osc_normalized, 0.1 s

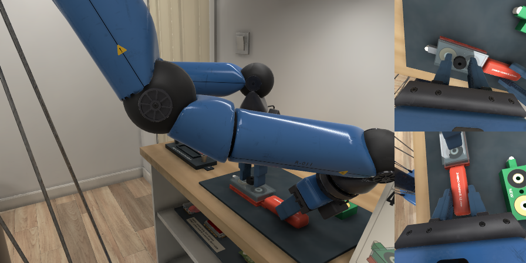R 493 -245 32, -9 67 -74, 99 12 -1, 33. L 479 -122 49, 0 0 -100, 25 -97 0, 34. Base. Camera 123 -668 364, 36 88 -30, 92 -38 -2

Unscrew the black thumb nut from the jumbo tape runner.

[0.000, 0.000, 0.000, 0.000, 0.000, 0.000, 1.00, -0.003, 0.004, -0.001, 0.000, 0.000, 0.000, 1.00, 0.000, 0.000, 0.000]
